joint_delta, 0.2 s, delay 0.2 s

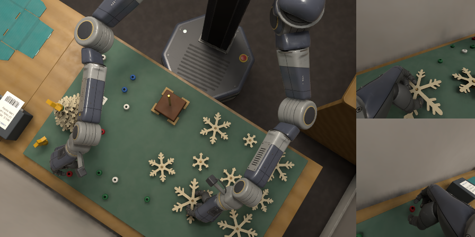R joints 13 76 -70 36 29 -61 93, 788 -216 69, 37 21 -91, 57 -82 4, 19, tips 15 23 124, 15 71 126, 6 44 74, -10 40 66, -21 39 60. L joints 34 64 -58 51 74 -55 1, 694 207 33, -1 -43 -90, -99 12 -4, 24, tips 14 -20 124, 15 -74 125, 6 -44 74, -10 -40 66, -21 -39 60. Torso joints 514. Base. Camera 582 96 1173, -11 -5 -99, -44 90 0

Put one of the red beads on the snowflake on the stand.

R500500500500500500500499t500500500i500499499m500500500r500500500l500500499 L500500500501500500500493t502494501i500505500m500500500r500500499l500500500 B500500500
